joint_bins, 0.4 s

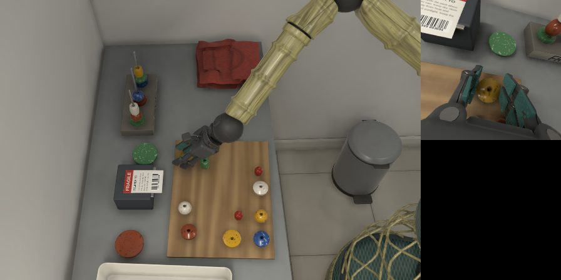R joints 119 23 41 98 -112 -39 86, 911 -93 41, 61 3 -79, 5 -100 0, 45. Torso joints 584. Base. Camera 688 596 1234, 10 -54 -84, -98 -18 -1

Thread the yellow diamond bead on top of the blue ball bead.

141 131 129 123 154 127 103 90 128 128 128 128
